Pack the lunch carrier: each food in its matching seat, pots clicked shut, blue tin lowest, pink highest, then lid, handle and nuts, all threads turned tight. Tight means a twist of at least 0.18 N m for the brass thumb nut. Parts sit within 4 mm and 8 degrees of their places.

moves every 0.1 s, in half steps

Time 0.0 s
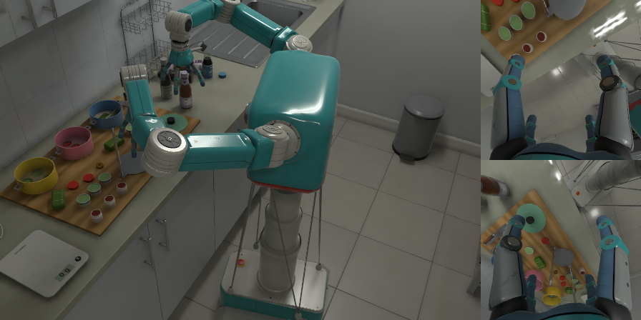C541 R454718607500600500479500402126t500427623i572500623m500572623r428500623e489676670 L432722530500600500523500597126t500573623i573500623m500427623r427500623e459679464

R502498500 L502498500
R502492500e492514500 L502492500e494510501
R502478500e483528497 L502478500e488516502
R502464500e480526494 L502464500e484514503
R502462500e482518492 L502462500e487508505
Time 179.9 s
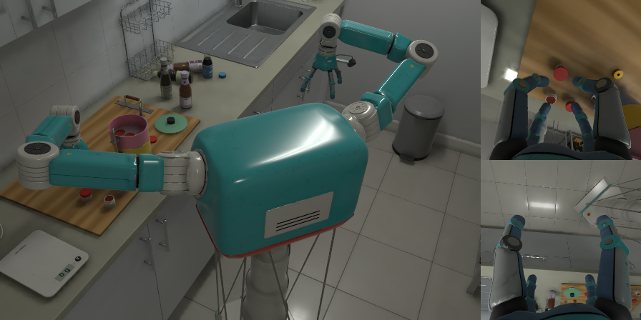C541 R574716602500600500408500461126t500427623i572500623m500572623r428500623e641676578 L377756530500600500428500569052t500532623i532500623m500467623r468500623e385687459

Lt500502501i503500501m500499500r497500501
Lt500511503i513500502m500490502r483500503
Lt500525504i535500501m500476503r461500499
Lt500531501i555500489m500466500r449500490
Lt500527497m500470497r459500487
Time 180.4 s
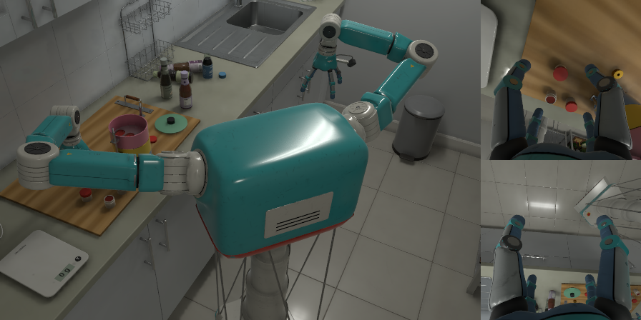C541 R574716602500600500408500461126t500427623i572500623m500572623r428500623e641676578 L377756530500600500428500569106t500560626i575500622m500440626r425500622e385687459

Lt500517496i530500485r472500485
Li515500490r486500491
Lm500497499r491500493
hold
L508494500t500491500m500508500
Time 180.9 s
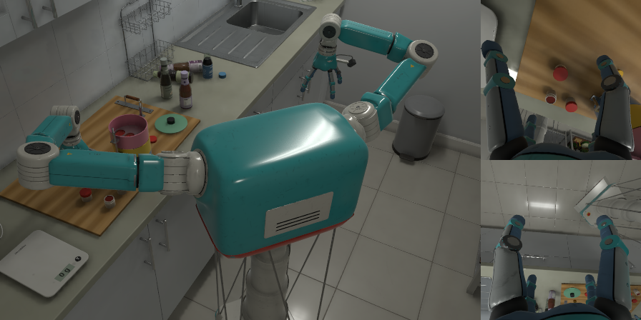C541 R574716602500600500408500461126t500427623i572500623m500572623r428500623e641676578 L378756530500600500428500569126t500572623i595500610m500428623r406500610e385687459

L523488503500504500500t500487500m500512500
L547494511500508500500t500488500m500511500
L576516519500514500500t500492500m500511500
L593534525500516500500t500494500m500511500
L599542532500518500500t500495500m500511500
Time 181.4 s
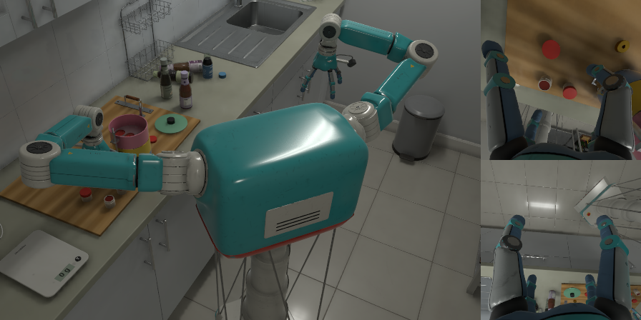C541 R574716602500600500408500461126t500427623i572500623m500572623r428500623e641676578 L395760534500600500435500576095t500555623i595500610m500447623r406500611e384689463

L584540531500514500500t500495500m500511500
L557536521500510500500t500494500m500511500
L529528510t500493500m500511500e501512524
L511514502t500492500m500512500e500502510
Lt500492500m500510500
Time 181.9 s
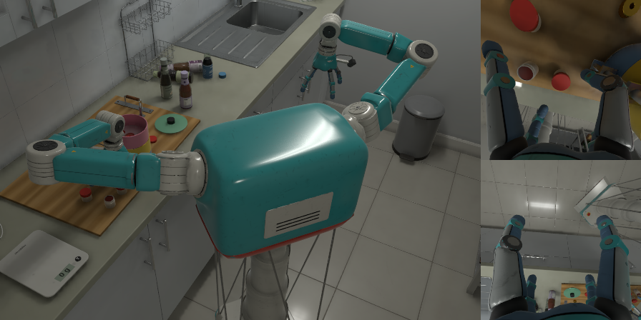C541 R574716602500600500408500461126t500427623i572500623m500572623r428500623e641677578 L406767539500600500440500580069t500545623i595500610m500462624r406500611e384695472

Lt500493500m500505500
Lt500489500m500504500
Lt500498500m500506499
Lt500493498i499500500m500514496r499500499
Lt500497499i501500499m500501499r497500498
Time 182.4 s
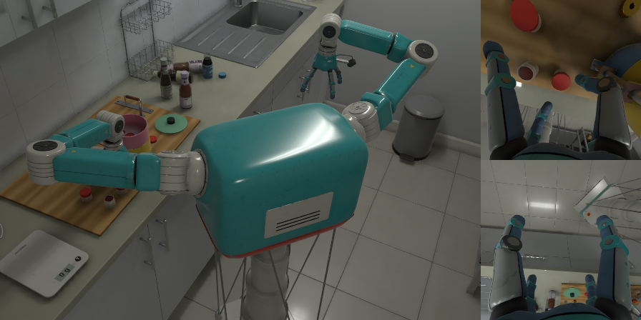C541 R574716602500600500408500461126t500427623i572500623m500572623r428500623e641676578 L406767539500600500440500580048t500535623i593500611m500474622r407500611e384695472

Lt500491498i501500499m500507498r498500498
Lt500498501m500493502r497500497
Li503500497
hold
hold
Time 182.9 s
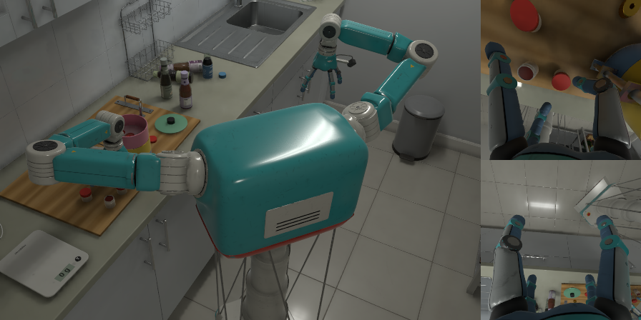C541 R574716602500600500408500461126t500427623i572500623m500572623r428500623e641676578 L406767538500600500440500580050t500532623i593500611m500469623r404500608e384695472

L500520498500502500500i502500498m500499500
L498540498
L498548498i502500498
L500540500t500495500i504500497m500505500
L502524500
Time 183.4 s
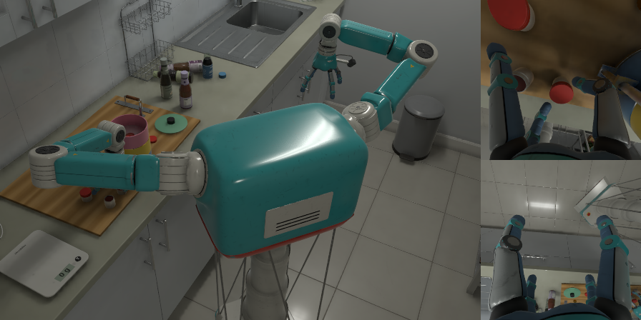C541 R574716602500600500408500461126t500427623i572500623m500572623r428500623e641676578 L405777539500600500441500581047t500530623i593500612m500470623r404500608e384700473

L502506500502500500500t500495500m500505500
Lt500495500m500505500
L500498498t500495500m500505500
Lt500495500m500505500
Lt500494500m500505500
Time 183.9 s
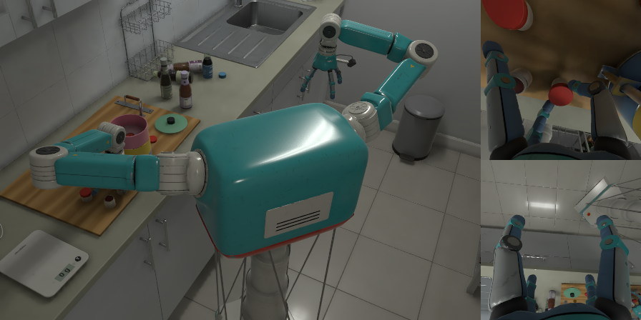C541 R574716602500600500408500461126t500427623i572500623m500572623r428500623e641676578 L405778539500600500441500581034t500524624i595500610m500476624r404500608e384701473

Lt500497499m500504499r501500501
Lt500496498i499500500m500506497r504500503
Li498500502r505500504
Li498500502r505500504
Li499500501m500505498
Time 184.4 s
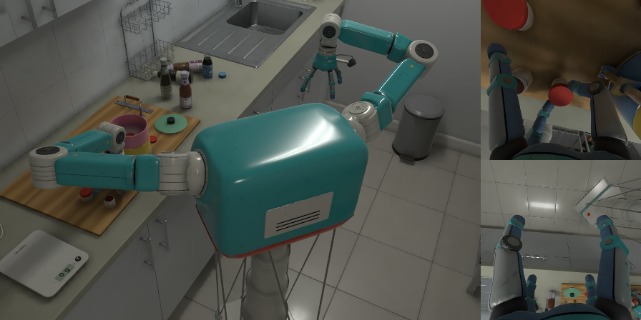C541 R574716602500600500408500461126t500427623i572500623m500572623r428500623e641676578 L405778539500600500441500581033t500523623i592500613m500476623r408500612e384701473

Lr503500503
Lr504500503
hold
L500494500
L500480500
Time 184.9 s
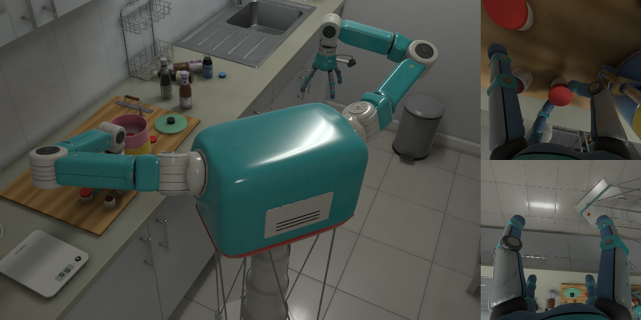C541 R574716602500600500408500461126t500427623i572500623m500572623r428500623e641676578 L405777539500600500441500581033t500523623i592500613m500476623r413500615e384701473

L502460498500502500500
L508428490500512500500
L513402483500522500500
L519386482500534500500
L522384487500544498500
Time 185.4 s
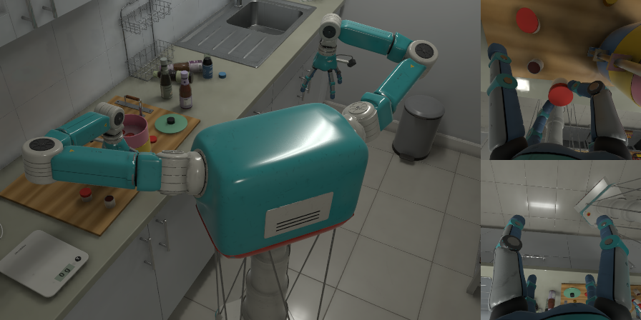C541 R574716602500600500408500461126t500427623i572500623m500572623r428500623e641676578 L408758536500600501454499589033t500523623i592500613m500476623r413500615e384691468

L524388515500550498500
L522396548498554500500
L522408577498554500500
L520420594500554500500e515490599
L519434602500554500500
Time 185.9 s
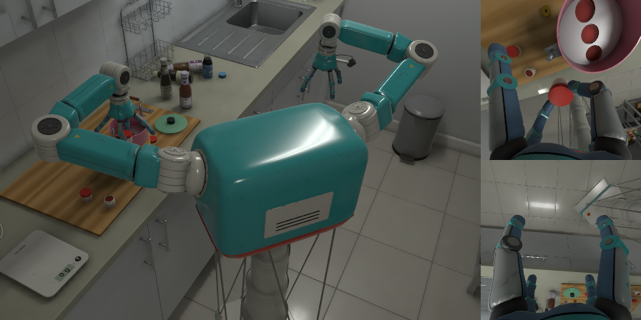C541 R574716602500600500408500461126t500427623i572500623m500572623r428500623e641676578 L413732550500600500501500600033t500523623i592500613m500476623r413500615e386686483

L518448603500552500500
L517478590500548500500
L513510571500540500500
L507540542502524500500
L504556518502512502500
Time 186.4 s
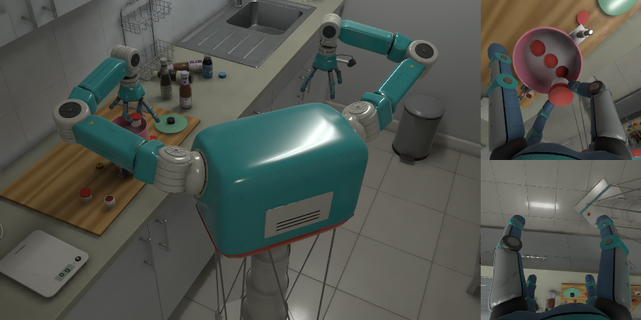C541 R574716602500600500408500461126t500427623i572500623m500572623r428500623e641676578 L417732572501600499540500592033t500523623i592500613m500476623r413500615e393688504

L501558504
L502548500
L502526498
hold
hold
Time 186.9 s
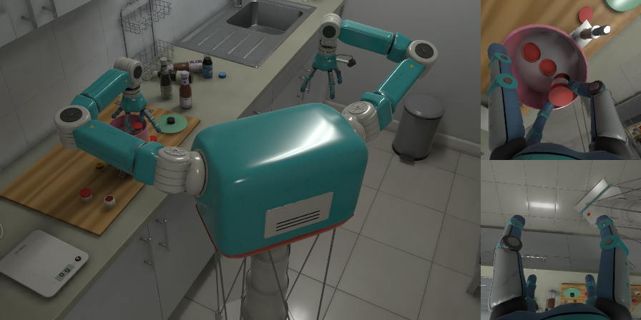C541 R574716602500600500408500461126t500427623i572500623m500572623r428500623e641676578 L417740572500600500541500591033t500523623i592500613m500476623r413500615e393693504

hold
hold
hold
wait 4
L504512497
L505528497
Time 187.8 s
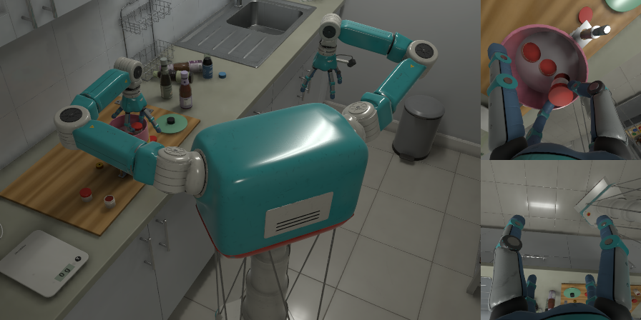C541 R574716602500600500408500461126t500427623i572500623m500572623r428500623e641676578 L418741572500600500541500591033t500523623i592500613m500476623r413500615e393693504

L505532497
L502524498
L500512498
L502502498502500500500
hold
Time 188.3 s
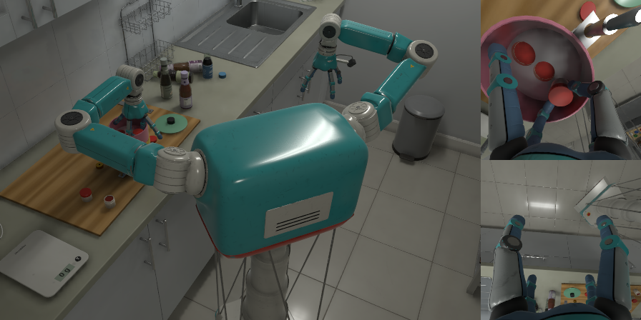C541 R574716602500600500408500461126t500427623i572500623m500572623r428500623e641676578 L418747572500600500541500591033t500523623i592500613m500476623r413500615e393696504

hold
hold
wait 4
Lt500498499m500502499
Lt500501500m500501500
L500498498t500502500m500498500
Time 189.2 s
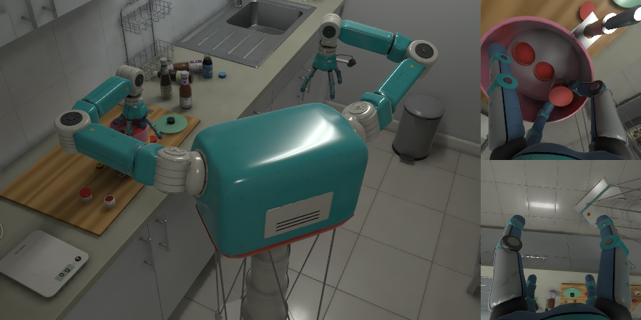C541 R574716602500600500408500461126t500427623i572500623m500572623r428500623e641676578 L418747572500600500541500591034t500524623i592500613m500476623r413500615e392696504

Lt500503500m500497500
Lm500497500
Lm500497500
L502494498m500497500
L502476498m500497500
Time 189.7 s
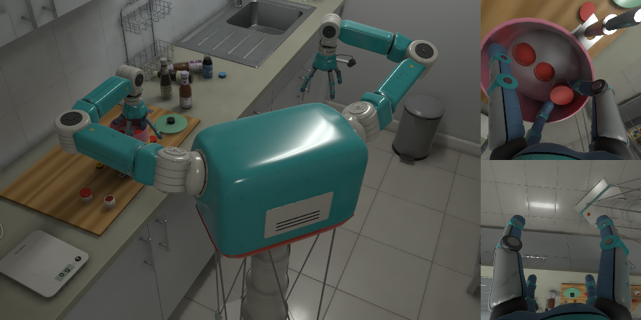C541 R574716602500600500408500461126t500427623i572500623m500572623r428500623e641676578 L418747572500600500541500591040t500527623i592500613m500474623r413500615e392696504

L501452496m500497500
L496430491500502500500t500501500i501500500r499500499
L488418480t500505500i503500498m500496500r495500496
L468426456500508500500t500505500i504500497r493500495
L448440429500512500500
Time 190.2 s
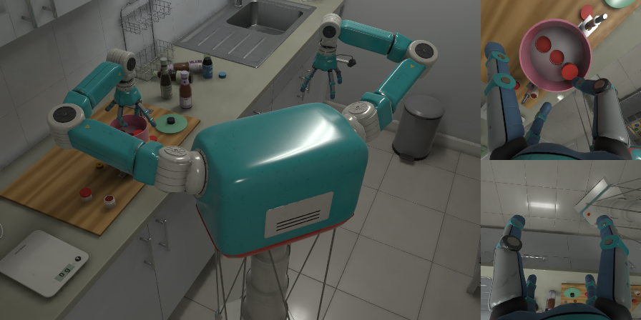C541 R574716602500600500408500461126t500427623i572500623m500572623r428500623e641676578 L413729565500600500545500590049t500531623i594500611m500469623r408500612e391688499

L436456409500514500500i503500497r495500496
L432474402500514500500
L434500410498514500500
L439526425498514500500i503500497
L442560437500514498500
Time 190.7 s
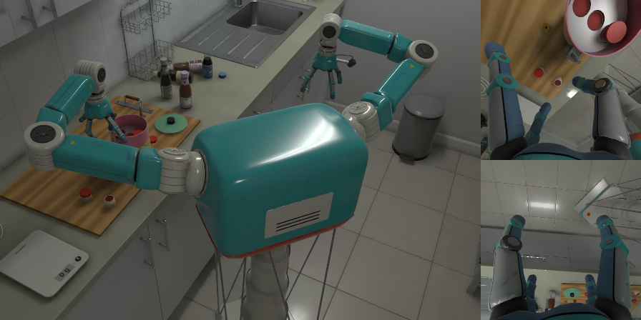C541 R574716602500600500408500461126t500427623i572500623m500572623r428500623e641676578 L396729543500600500556500583050t500532623i593500611m500468623r404500609e385684474

L442586447500514500500
L443600453500514500500
L444604459498514500500
L447606464498514500500e499518476
L454602467500514502500
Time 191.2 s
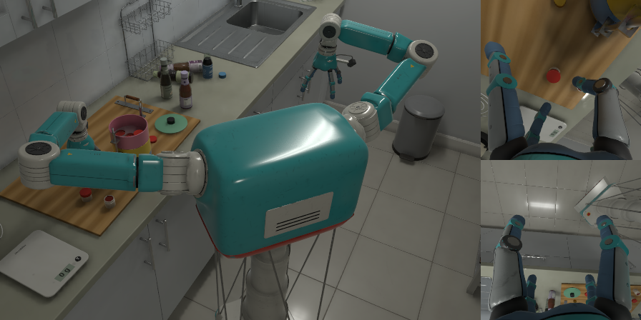C541 R574716602500600500408500461126t500427623i572500623m500572623r428500623e641676578 L382754533501600499565500576050t500532623i593500611m500468623r404500609e384689462

L468578476500510502500
L483552485
L492526493
hold
hold
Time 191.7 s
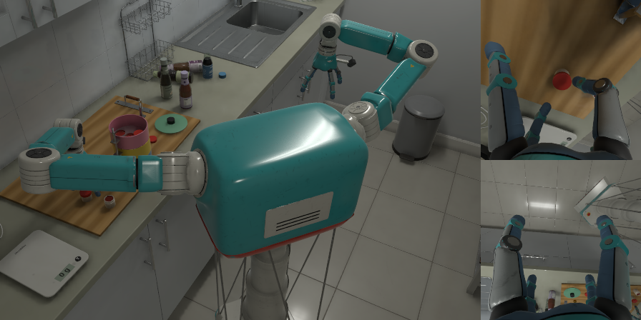C541 R574716602500600500408500461126t500427623i572500623m500572623r428500623e641676578 L377767529500600499569501573050t500532623i593500611m500468623r404500609e384692461

hold
hold
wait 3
L502520500502502500500
L504542501
L504548499
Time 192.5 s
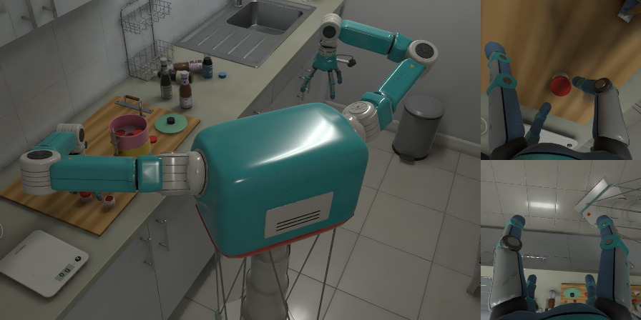C541 R574716602500600500408500461126t500427623i572500623m500572623r428500623e641676578 L378773530500600500569500572050t500532623i593500611m500468623r404500609e384694461

L500540500t500495499i503500497m500503500
L500524500t500494499m500504500
L502508498t500495500m500504500
Lt500496500m500504500
Lt500496500i503500497m500504500
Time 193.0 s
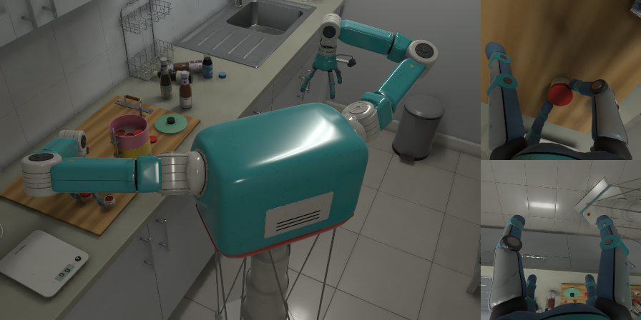C541 R574716602500600500408500461126t500427623i572500623m500572623r428500623e641676578 L378778530500600500569500572039t500525623i593500611m500473623r404500609e384697462

Lt500495500m500504500
Lt500496500m500504500
Lt500501500m500504500
Lt500498499i503500498m500504499r501500501
Lt500496498i501500499m500504498r504500503
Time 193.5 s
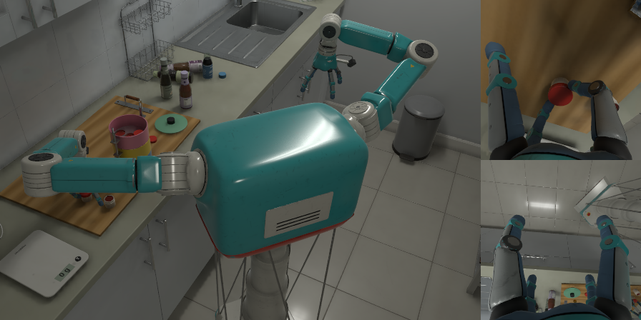C541 R574716602500600500408500461126t500427623i572500623m500572623r428500623e641676578 L378778530500600500569500572035t500524623i593500611m500476623r404500609e384697462

L500498500t500494498i499500500m500504498r505500504
Li498500502r505500504
Lt500496499i495500504m500505499r504500503
Li495500504r504500503
Lt500497499i497500502r504500503
